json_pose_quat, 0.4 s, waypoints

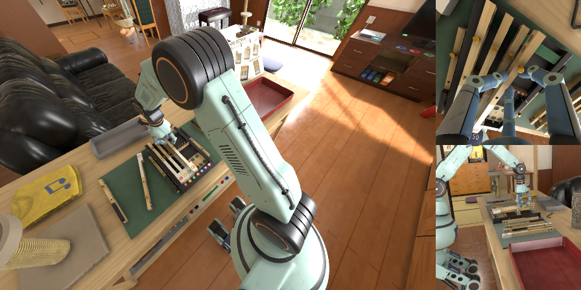R 519 38 87, 7 -3 -100, -1 -100 3, 24, tips 0 -9 146, 22 14 146, -21 14 147. Base. Camera 28 159 673, 41 -40 -82, -70 -71 0
{"arm": {"position": [0.519, 0.038, 0.087], "rotation": [0.016, 0.999, -0.005, 0.036], "gripper": 0.024, "thumb": [0.000, -0.009, 0.146], "index": [0.022, 0.014, 0.146], "middle": [-0.021, 0.014, 0.147]}, "base": [0.000, 0.000, 0.000]}

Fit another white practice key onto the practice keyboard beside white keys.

{"arm": {"position": [0.519, 0.038, 0.077], "gripper": 0.010, "thumb": [0.000, 0.003, 0.139], "index": [0.017, 0.005, 0.143], "middle": [-0.017, 0.006, 0.144]}}
